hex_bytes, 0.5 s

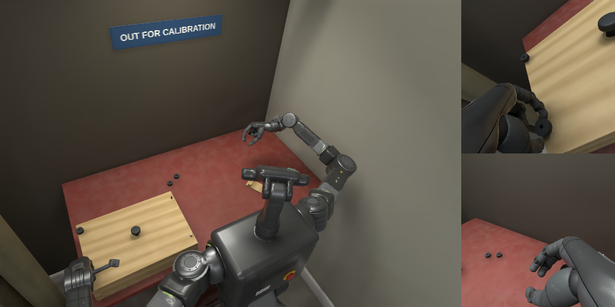R 163 933 1057, -51 76 -40, -70 -9 71, 22, tips 15 28 125, 24 66 125, 6 66 126, -10 41 66, -21 39 60. L -396 1063 439, 0 100 1, 57 1 -83, 12, tips 3 -27 124, 27 -65 125, 7 -45 69, -10 -42 62, -22 -41 55. Base. Camera 2026, 6 69 72, 100 -9 0

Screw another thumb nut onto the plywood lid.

800800800800800800C4E800800800800800800800800800800800800800800800800800800800800800FFF84D72A7D87D88D37D3800800800800800800800800800800800800
